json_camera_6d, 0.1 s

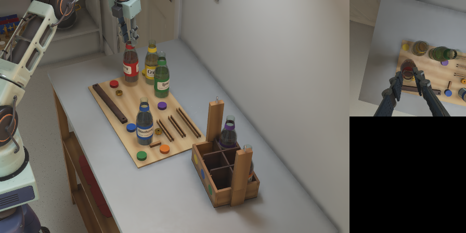R -162 -279 1899, 5 66 75, 82 41 -41, 28. Base. Camera 1309, 3 -73 -68
{"arm": {"position": [-0.162, -0.279, 1.899], "rotation": [0.573, -0.633, 0.520, 0.818, 0.405, -0.408], "gripper": 0.028}, "base": [0.000, 0.000, 0.000]}

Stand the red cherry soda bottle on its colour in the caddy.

{"arm": {"position": [-0.140, -0.258, 1.857], "rotation": [0.574, -0.630, 0.522, 0.817, 0.406, -0.409], "gripper": 0.000}, "base": [0.000, 0.000, 0.000]}
